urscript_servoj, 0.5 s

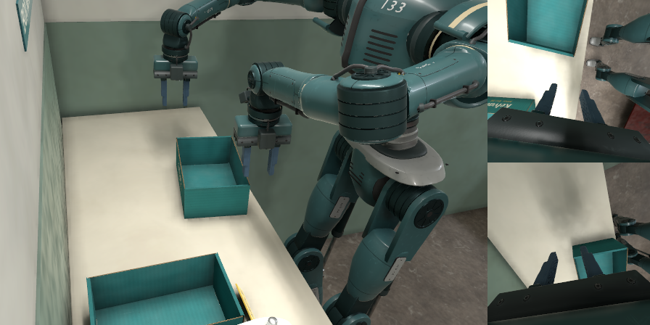R joints 77 62 -89 101 -99 81 -42, 453 -320 173, 1 -1 -100, -99 14 -1, 44. L joints 89 24 -106 113 -97 76 -8, 354 46 172, -2 0 -100, -99 15 2, 44. Torso joints 493. Base. Camera 702 772 694, -33 -78 -54, -93 35 8
servoj([1.3409, 1.0777, -1.5507, 1.7614, -1.7288, 1.4078, -0.7356]) # right
rq_move(153) # right
servoj([1.5489, 0.4184, -1.8424, 1.9806, -1.6873, 1.3183, -0.1468]) # left
rq_move(152) # left
set_torso([0.493])
set_base([0.000, 0.000, 0.0000])

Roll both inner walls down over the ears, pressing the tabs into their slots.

halt
